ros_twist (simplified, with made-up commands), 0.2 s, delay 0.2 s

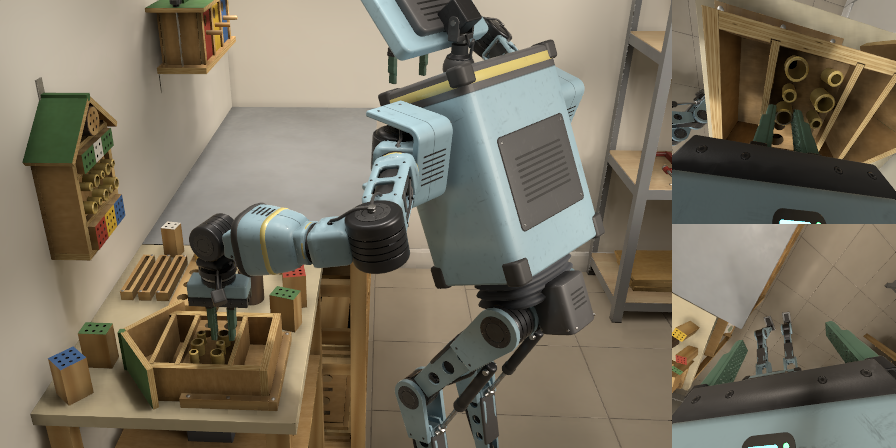R 399 -166 1174, 0 0 -100, 0 -100 0, 110. L 129 657 874, 0 1 -100, 73 68 1, 23. Base. Camera -837 1251 1665, 66 -61 -45, -68 -73 -1

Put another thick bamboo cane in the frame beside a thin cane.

right_twist: {linear: {x: 0.000, y: 0.000, z: 0.000}, angular: {x: 0.00, y: 0.00, z: 0.00}}
right_gripper: {position: 0.110}
left_twist: {linear: {x: 0.000, y: 0.000, z: 0.000}, angular: {x: 0.00, y: 0.00, z: 0.00}}
left_gripper: {position: 0.038}
cmd_vel: {linear: {x: 0.000, y: 0.000}, angular: {z: 0.00}}
